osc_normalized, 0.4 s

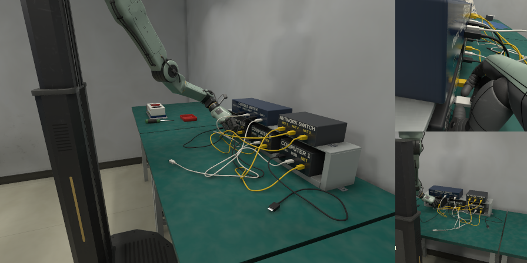R 639 128 842, 49 -18 -85, -14 -98 12, 10, tips 23 35 129, 23 77 130, 8 53 90, -13 48 82. Base. Camera 97 -923 1211, 28 91 -30, 95 -30 -2

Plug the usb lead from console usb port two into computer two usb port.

[-0.135, 0.006, -0.011, 0.100, 0.145, 0.102, 0.84, -0.001, 0.009, -0.001, 0.003, -0.006, 0.000, 0.000, 0.000, 0.000, 0.000, -0.001, -0.009, 0.000, 0.000, 0.000]
